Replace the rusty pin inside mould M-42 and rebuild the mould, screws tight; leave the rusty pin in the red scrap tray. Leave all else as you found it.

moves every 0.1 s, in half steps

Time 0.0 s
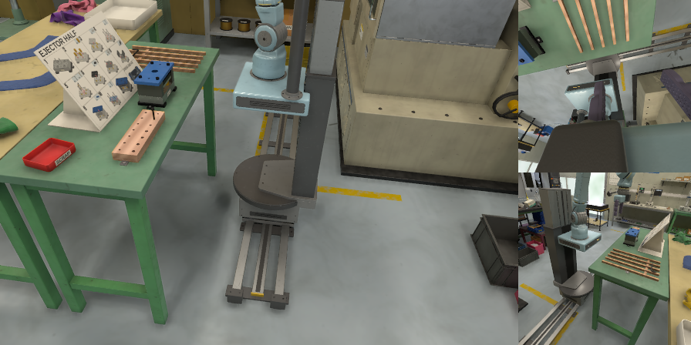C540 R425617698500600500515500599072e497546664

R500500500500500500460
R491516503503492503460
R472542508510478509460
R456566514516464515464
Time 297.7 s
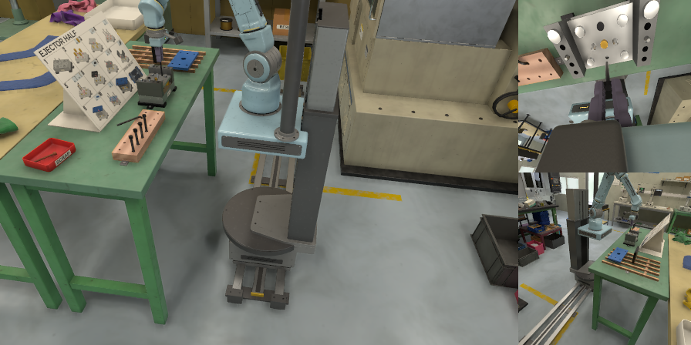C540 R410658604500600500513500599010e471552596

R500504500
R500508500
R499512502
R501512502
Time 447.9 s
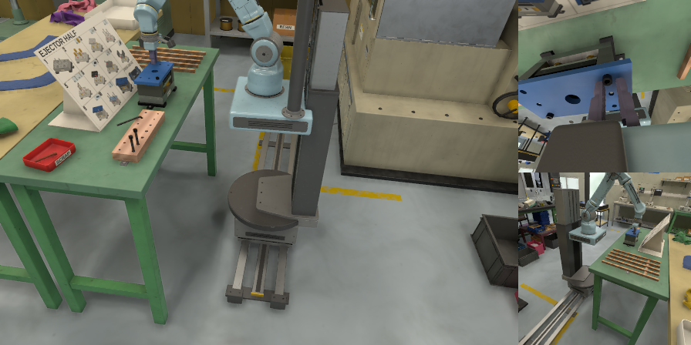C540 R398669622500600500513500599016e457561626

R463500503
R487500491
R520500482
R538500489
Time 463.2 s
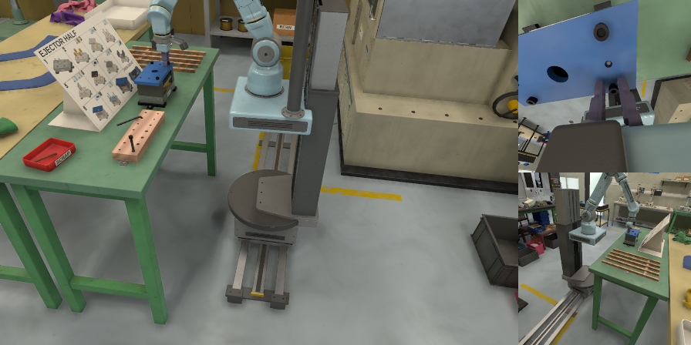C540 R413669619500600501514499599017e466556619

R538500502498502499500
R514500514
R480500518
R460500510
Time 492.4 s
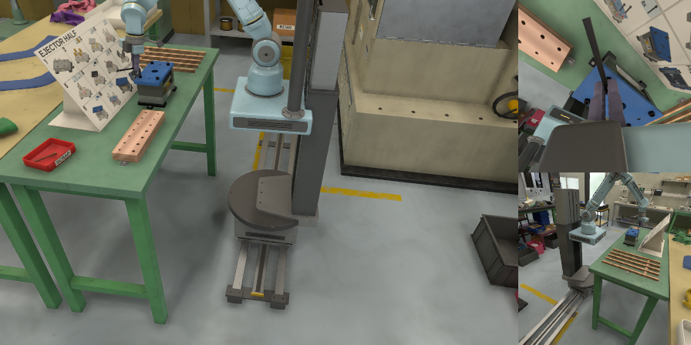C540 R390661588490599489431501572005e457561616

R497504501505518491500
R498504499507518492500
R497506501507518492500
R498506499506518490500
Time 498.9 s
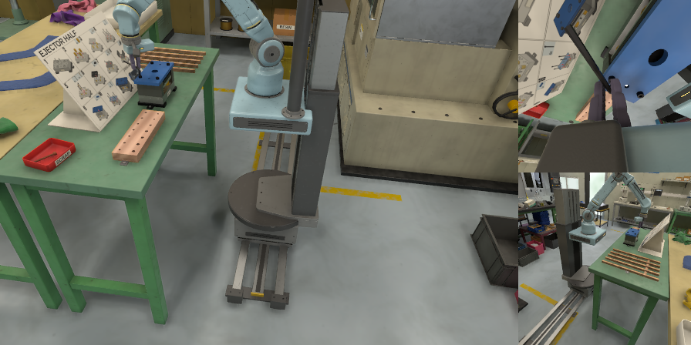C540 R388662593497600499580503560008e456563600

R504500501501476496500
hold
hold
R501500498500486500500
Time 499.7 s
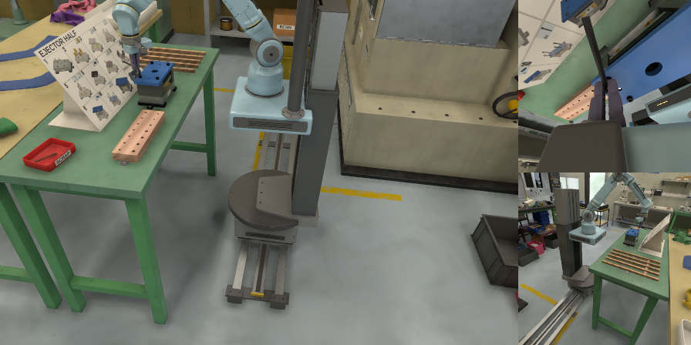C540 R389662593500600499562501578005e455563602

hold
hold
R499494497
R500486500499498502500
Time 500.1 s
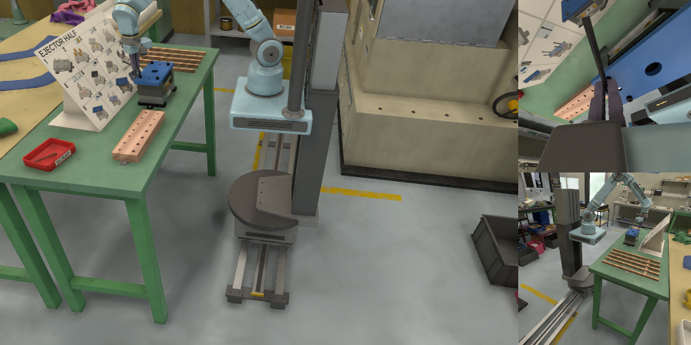C540 R389661593500600499562501579005e455563602

R506480507499486504500
R516480519499468504500
R525486529500452504500
R532494534500440506500
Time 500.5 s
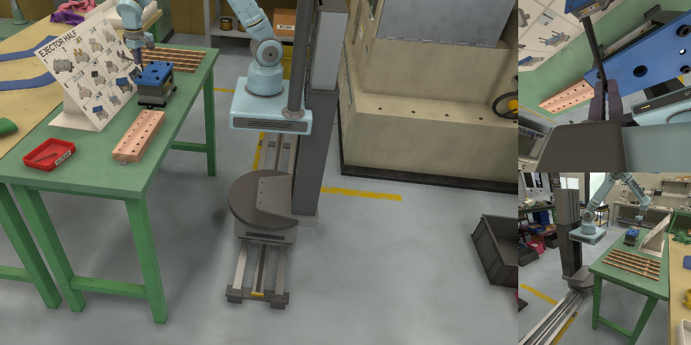C540 R392658596497600498543503590005e460559606

R533496536500436506500
R532496538500436506500
R533496536499434508500
R535496537499434508500
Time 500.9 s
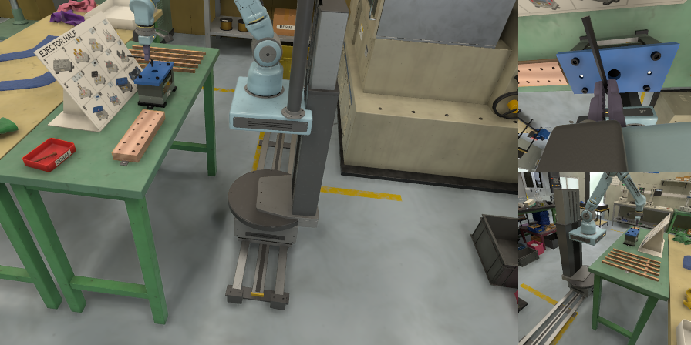C540 R399657604493600495495505600005e467555615

R535496537500434506500
R534496534500436506500
R533496536499434508500
R535496537500436506500
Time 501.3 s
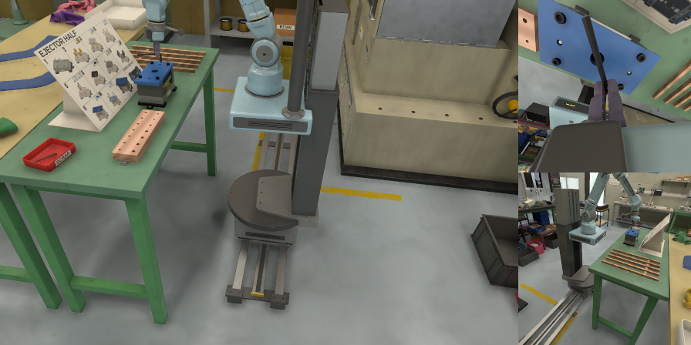C540 R407656612491599490447504585005e473552622

R530496533500444506500
R523498524499454504500
R514498514499472502500
R505500504
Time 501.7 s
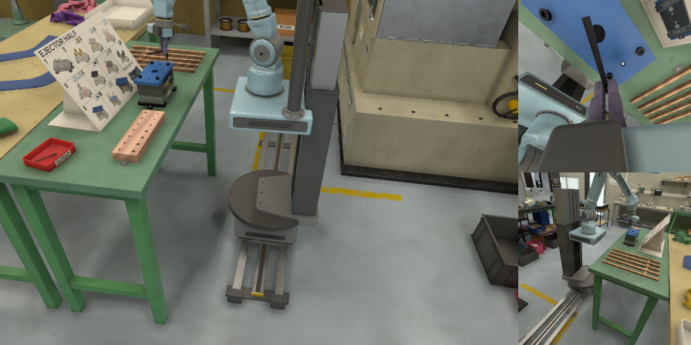C540 R412655618492599487423502564005e478551626

hold
hold
R497512501503498499500
R497522501504498500500
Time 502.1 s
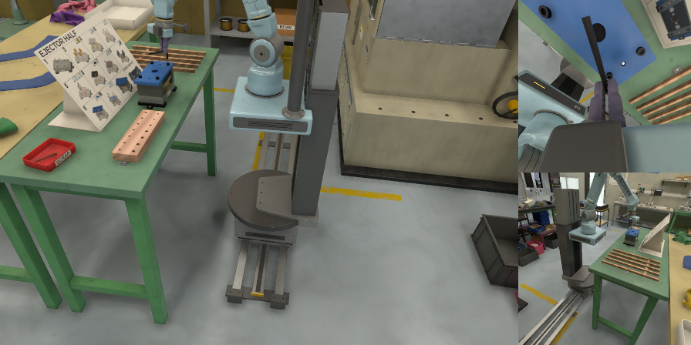C540 R412656618492599488422502562005e477551626

R497524501503498499500
R502518501
R500512500
R500506500
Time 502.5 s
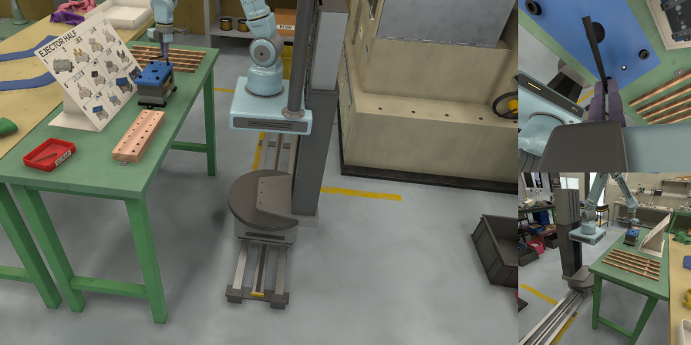C540 R412661618493599489421501561005e474552627

hold
hold
R500504500500502500500
R501504503500504500500
R503504503
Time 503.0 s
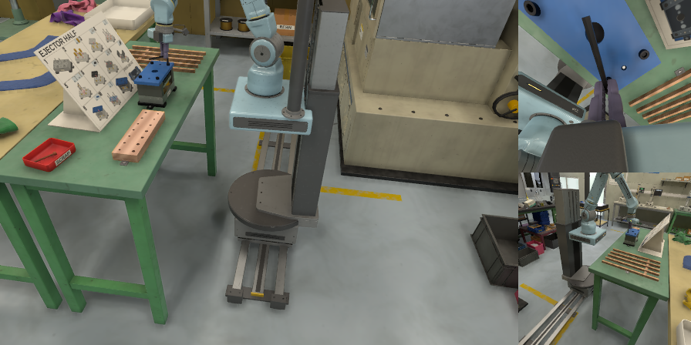C540 R412661618493599489422501562005e474552627

R503504503
R501502503500508500500
R499502502500520500500
R497504501503524499500
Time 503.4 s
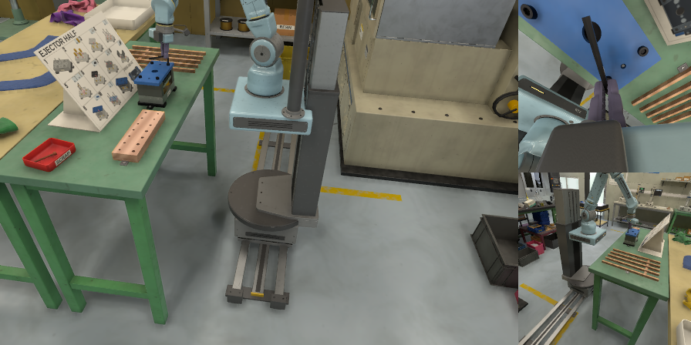C540 R412661618491599489427501568005e474552626

R497504501505522493500
R497504501505518491500
R498504499507518492500
R498502499507518492500
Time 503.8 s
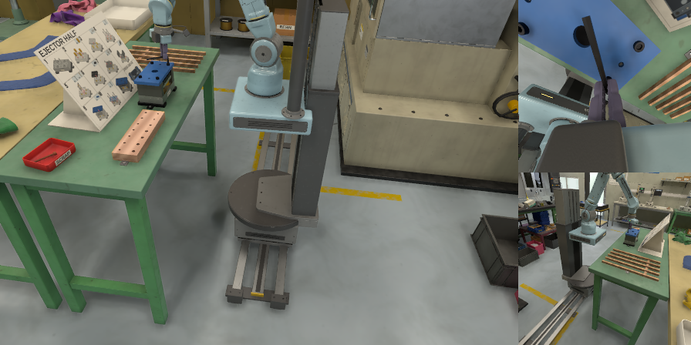C540 R411661618495600495438501578005e472553623

R498502499505516491500
R497504501505516491500
R496504500505520491500
R496504500503524493500
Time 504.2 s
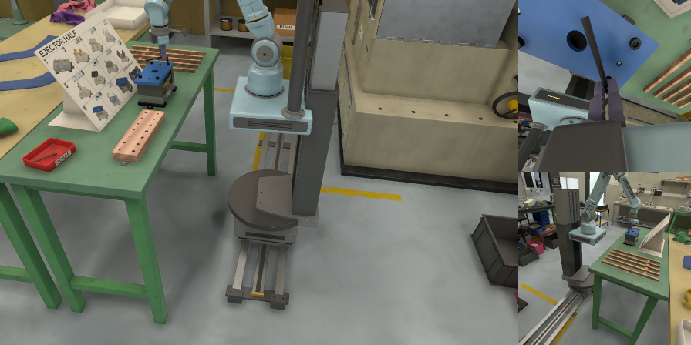C540 R411662618501600500447501585005e469554621

R497502503501530496500
R497502503500536500500
R496504505500538500500
R499504504500532500500
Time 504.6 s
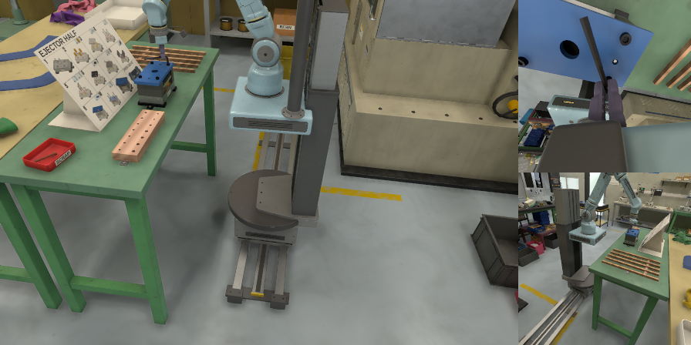C540 R410662619503600500468501595005e468554620

R499504504500524500500
R499504502500518500500
R499504502500516500500
R499502502500516500500
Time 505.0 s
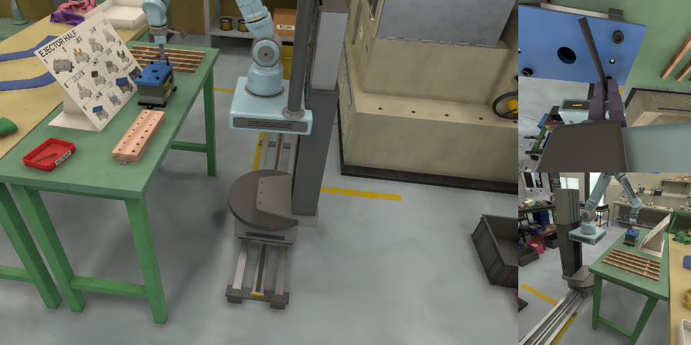C540 R410662620502600500480501598005e468554619

R499504502500516500500
R499504502498516499500
R499504502498516499500
R499504504500518500500
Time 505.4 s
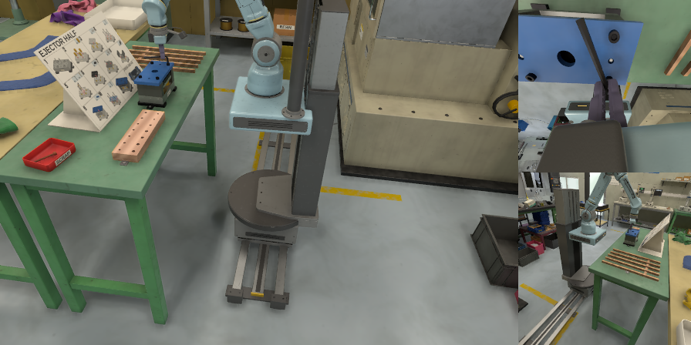C540 R410662620503600499488501599005e468554619

R499504504500516500500
R499504504500516500500
R499504504500518500500
R499504504500518500500
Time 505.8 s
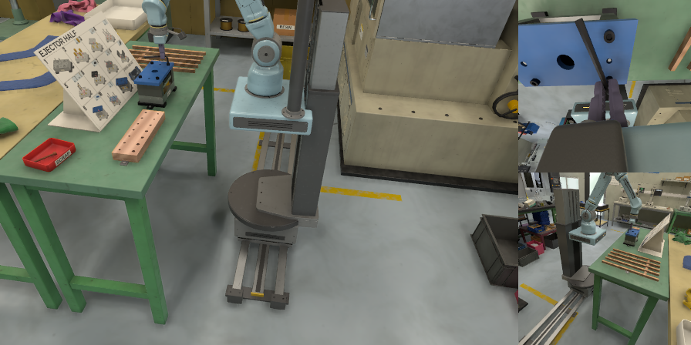C540 R410662620502600499497501600006e468554619

R500502504500516500500
R500504504500516500500
R500504504501518498500
R500504506501518498500
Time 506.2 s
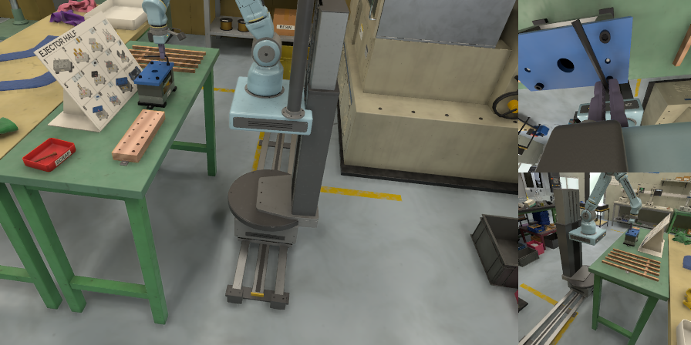C540 R409662620502600499505501600006e468554619

R500504506500518500500
R500504504500518500500
R500504504501516498500
R500504506500516500500
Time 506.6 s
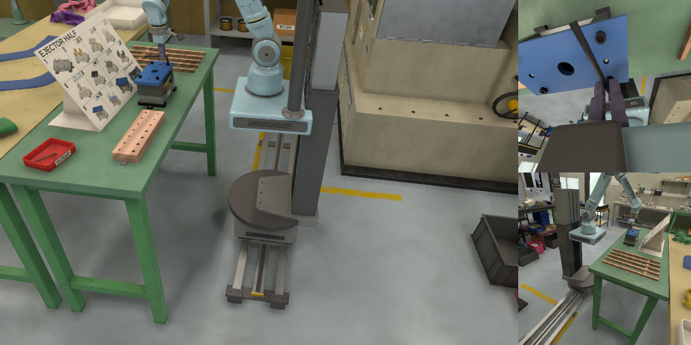C540 R409662620503600498514501599007e468555618

R502504507500518500500
R502504507502518501500
R502504507503518499500
R502502507501524498500
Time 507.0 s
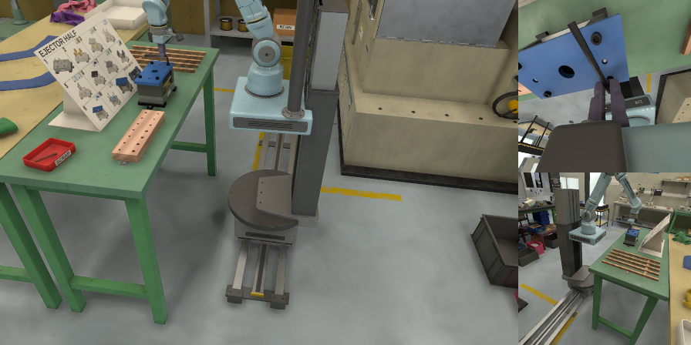C540 R409662621502600498522501598007e468554618

R503504510500534500500
R503504510500538500500
R504504512501540498500
R504504512501542498500
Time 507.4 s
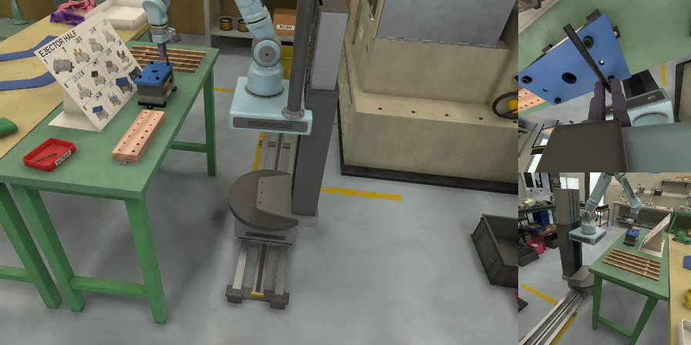C540 R409662621501600497543502590009e468554617

R506504513501542498500
R506504513501538498500
R500500500500498500500
R500500500
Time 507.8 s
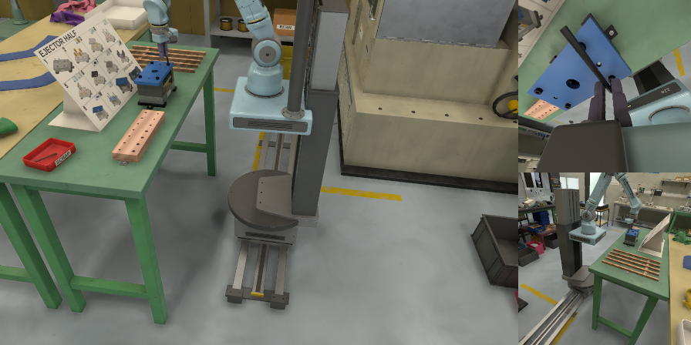C540 R409662622501600497554502584009e468554616

hold
hold
hold
R501500503500488500500
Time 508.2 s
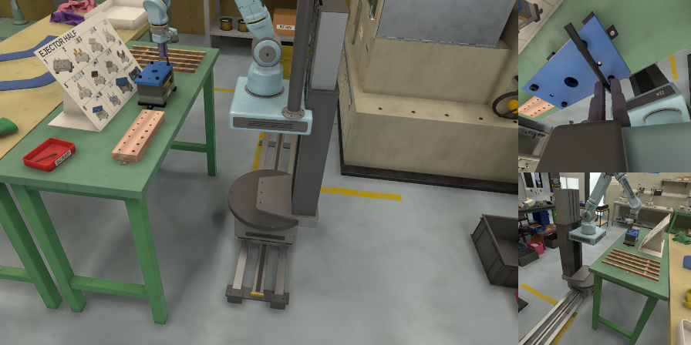C540 R409662622501600497552502586008e468554616

R503500503501474498500
R502502501501482498500
R502502501
hold
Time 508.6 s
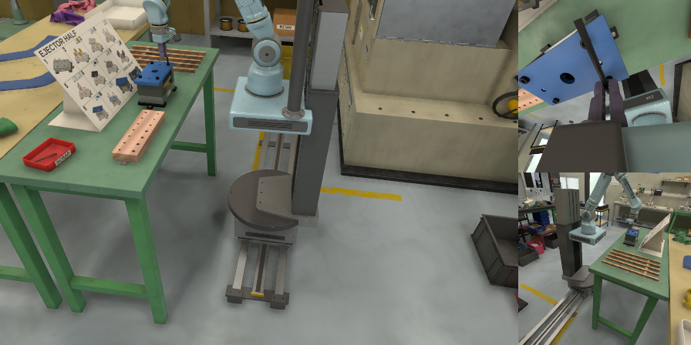C540 R409662622502600498539501592006e468554617

hold
R501502498500488500500
R501502496500474500500
R500502496500482500500
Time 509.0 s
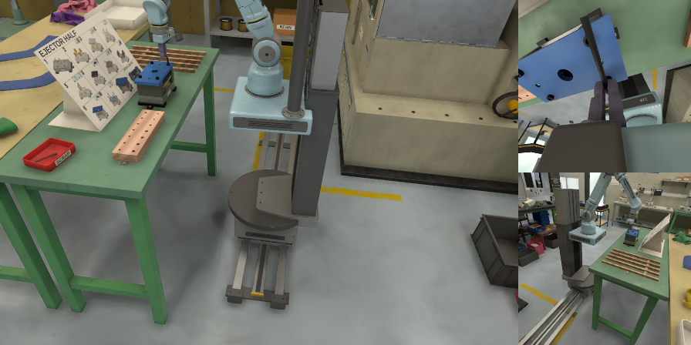C540 R410662622502600498528501596005e468554618

hold
hold
R499494497
R500486496500496500500
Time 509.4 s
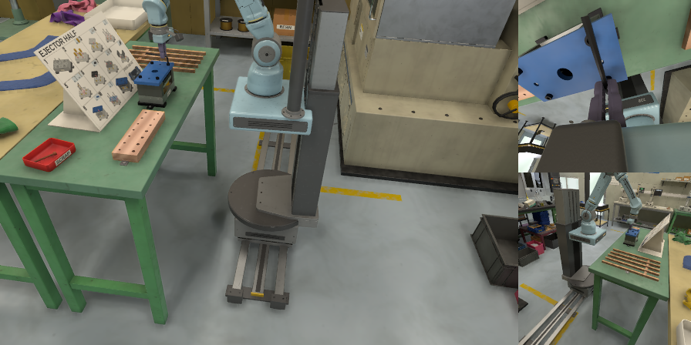C540 R410661622502600498527501596005e468554618

R498480478499482504500
R496478460498464506500
R496484443497446507500
R496490428496434509500
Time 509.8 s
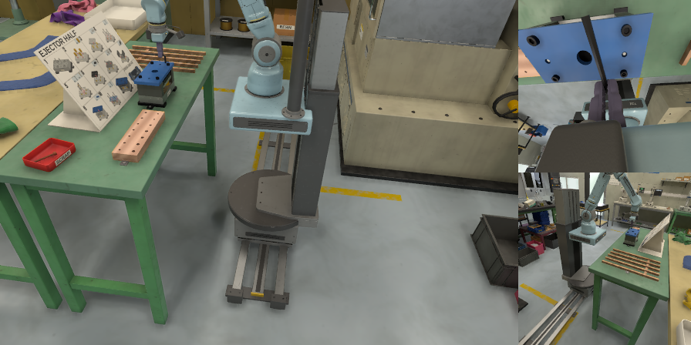C540 R409657612498600497495503600005e471553617

R495494423496430509500
R495494423496430509500
R495494423496430509500
R497494424496432509500
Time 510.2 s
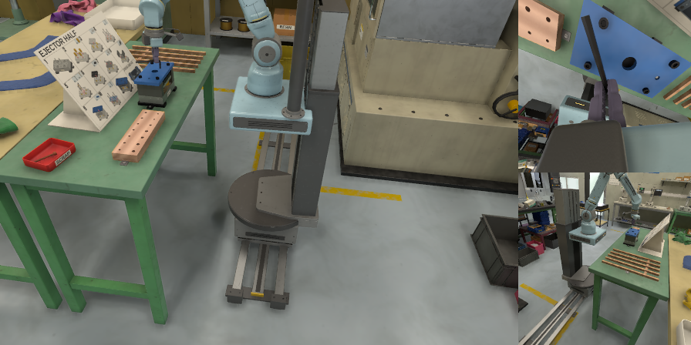C540 R408656595495600492444503583005e472553615

R496496432496440509500
R497496445497450507500
R499498470499472504500
hold
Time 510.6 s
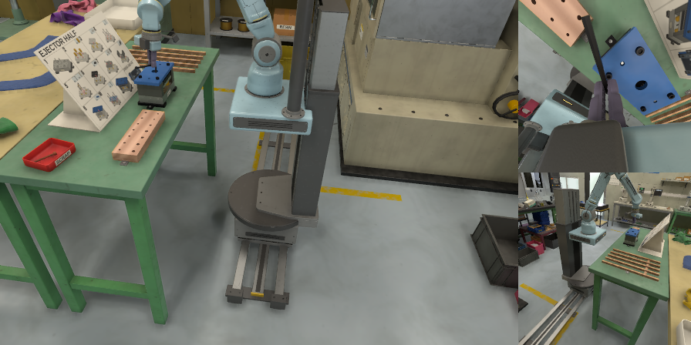C540 R407656585493599489422501563005e470553614

hold
R499500502500500500500
hold
R500502500
R502510501501498498500
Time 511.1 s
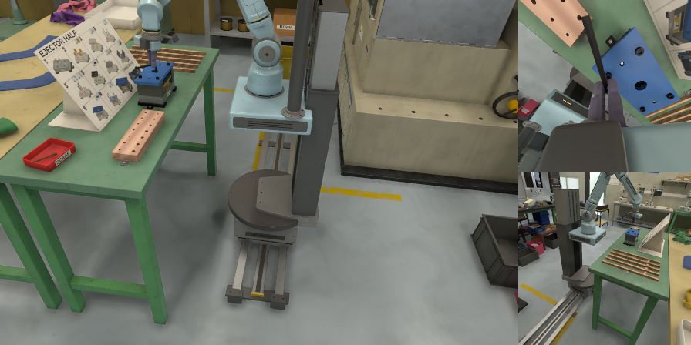C540 R407656585493599489422501563005e470553614

R503520503501496496500
R501522503
R502518501
R500512500
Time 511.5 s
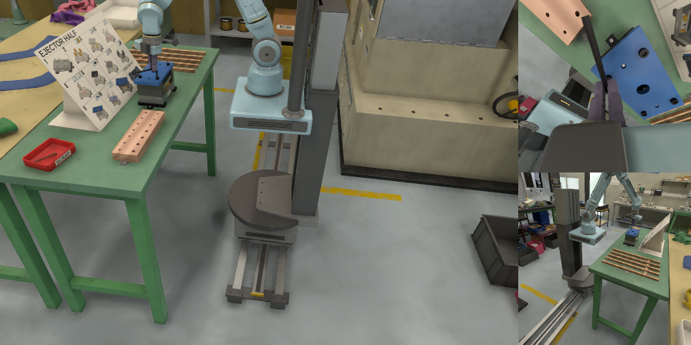C540 R408660585495599489421502561005e467555614

R500508500
hold
hold
R499502502500502500500
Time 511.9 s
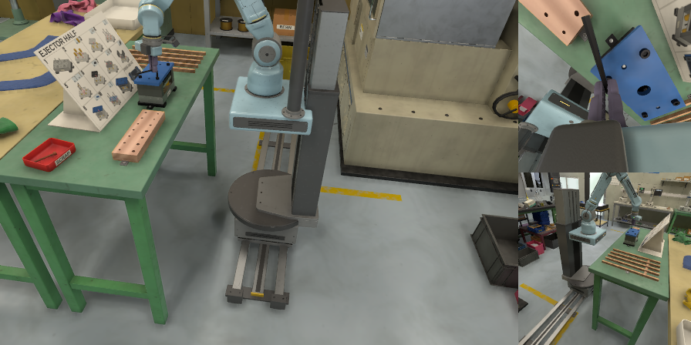C540 R408661585495599490421502561005e467555613

R501502503500504500500
R503502503
R503502503
R502504505501508498500
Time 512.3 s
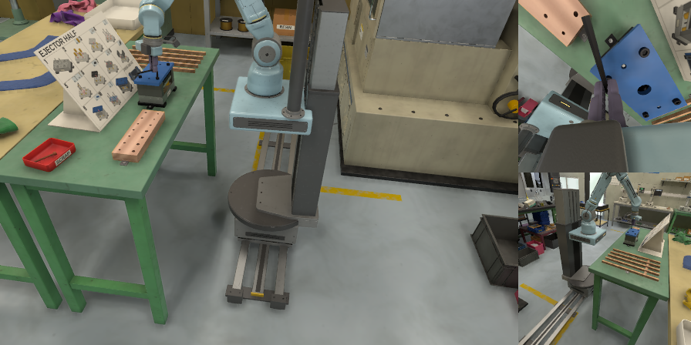C540 R408661586494599489422502563005e467555613

R500504504501520498500
R499504504503524497500
R499504502507522494500
R499504502508520490500
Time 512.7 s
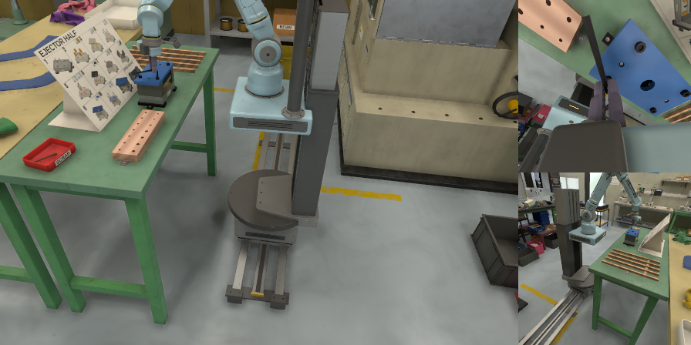C540 R407661586495600493434502575005e467555611

R499502502508518490500
R499502502507518492500
R499504502505518491500
R497504501506518490500
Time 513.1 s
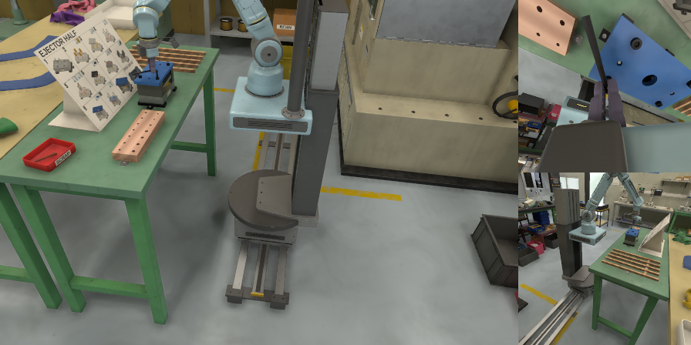C540 R407661586500600497443502582005e465556609

R497504501506518490500
R499502502505520493500
R499502504501528496500
R499502504501534498500
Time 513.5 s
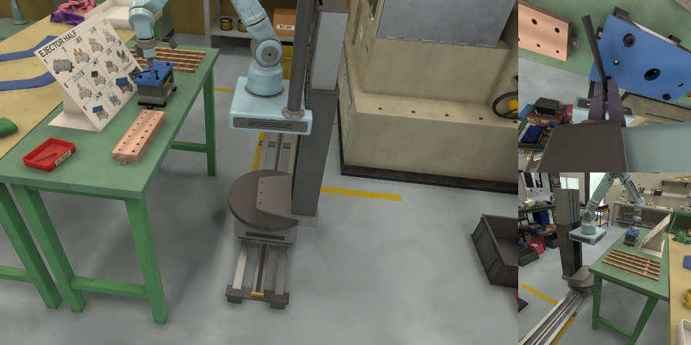C540 R406662586505600499461502592005e463558607

R499504504501534498500
R500504504501534498500
R500502504500534500500
R500502504500534500500
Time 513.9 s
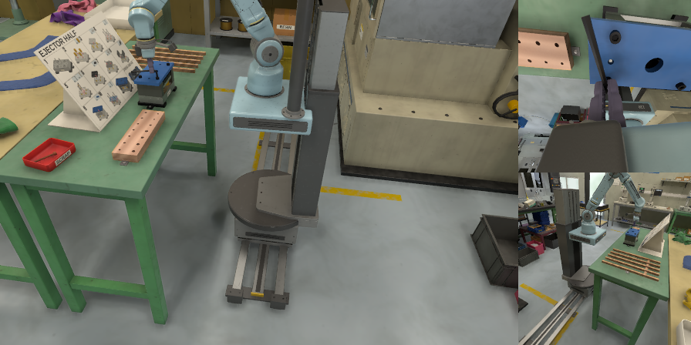C540 R405662587504600499485502599005e463558606

R500504504501534498500
R500504504501534498500
R500504504500534500500
R500504504500534500500
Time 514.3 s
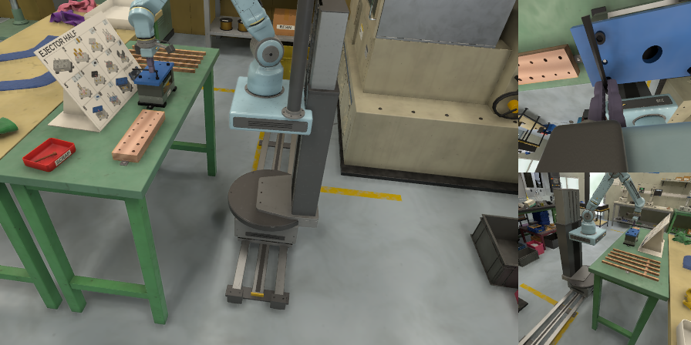C540 R405662588504600498512502599005e463558605

R500504504500534500500
R501504503500536500500
R501502503500534500500
R503504503498534499500
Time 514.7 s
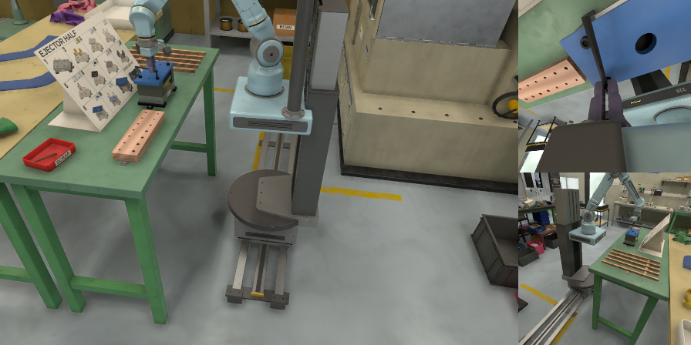C540 R405662590503600497537502593005e464557603

R503504503498534499500
R503504503500534500500
R503504503501534498500
R503504503500534500500
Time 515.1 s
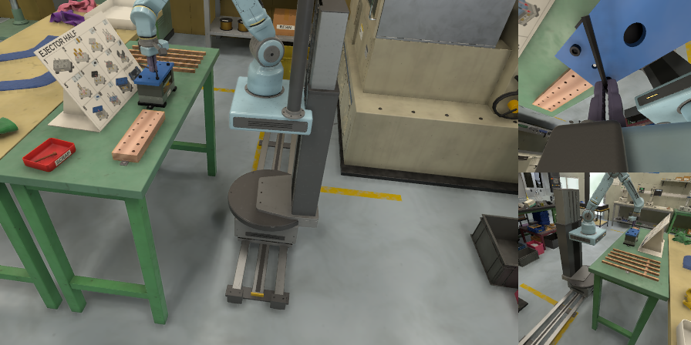C540 R406662591502600496560502580005e465557602

R503504503500534500500
R504504501500536500500
R504504501498536499500
R504504501498534499500
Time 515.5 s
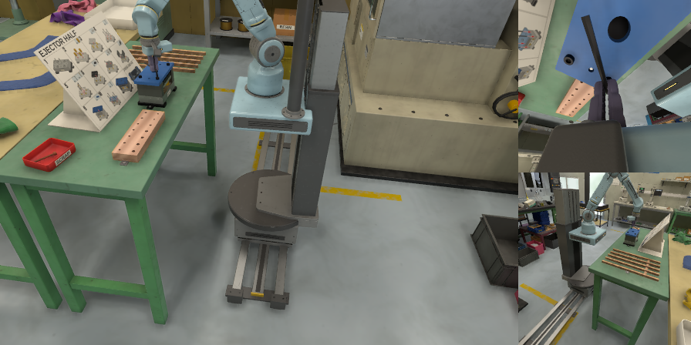C540 R406662591501600495579502561005e466556601

R504502501500534500500
R504502501500534500500
R504504501498534499500
R504504501498534499500
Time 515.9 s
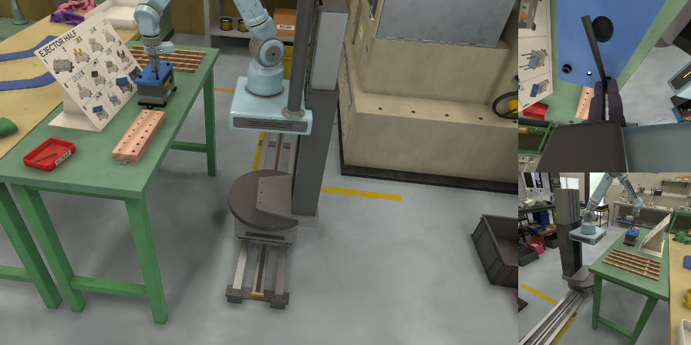C540 R407662592500600495592502539005e468556600

R504502500500534500500
R504504500500534500500
R504504500500534500500
R504504500500534500500
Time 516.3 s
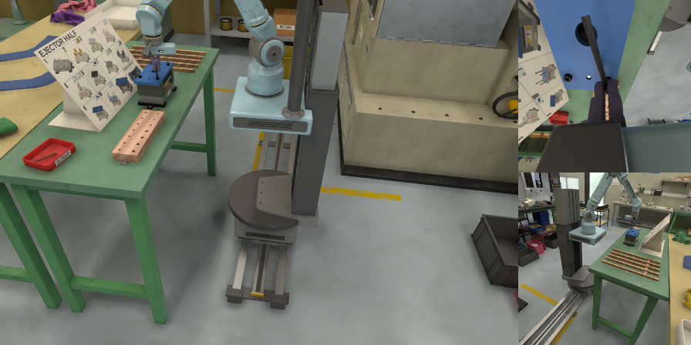C540 R408662593498600495599502514005e469556598

R504504500500534500500
R504504500498534499500
R504504500498534499500
R505504498500534500500
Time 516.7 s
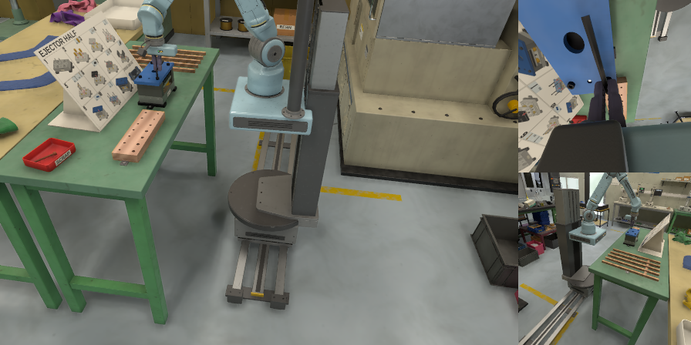C540 R409662593497600495599502488005e470555596

R503504497500534500500
R503504497500534500500
R503504497500534500500
R503504497500534500500
